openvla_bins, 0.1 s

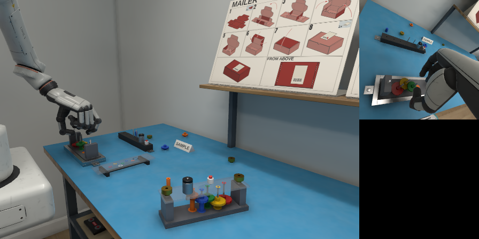R -377 63 993, 4 97 22, 99 -7 13, 21, tips 24 37 154, 24 97 156, 9 62 105, -14 57 94, -30 55 84. Base. Camera 361, -1 -97 -23

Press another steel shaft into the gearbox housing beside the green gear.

138 122 135 129 137 127 9 128 128 128 128 126 128 128 128 128 128 128 128 128 128 128 128 128 128
